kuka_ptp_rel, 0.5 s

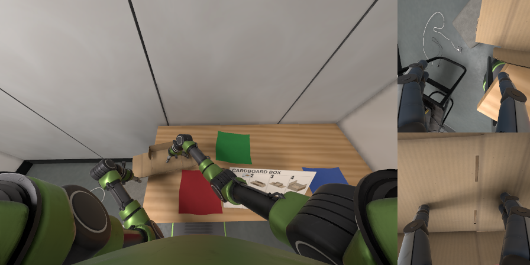R joints -36 24 58 40 -71 100, 483 149 16, 0 0 -100, 27 -96 0, 126, tips 0 -75 146, 12 74 147, -12 74 146. L joints 42 -13 117 19 -114 68, 297 427 96, -8 33 -94, 22 -92 -34, 126, tips 0 75 146, 12 -74 147, -12 -74 146. Torso joints 693. Base. Camera 101 0 907, 56 0 -83, -1 -100 0

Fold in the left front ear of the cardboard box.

R: GRIP(116.8)
L: PTP_REL {A1 0.55, A2 0.45, A3 -2.42, A4 0.46, A5 1.13, A6 -0.41}
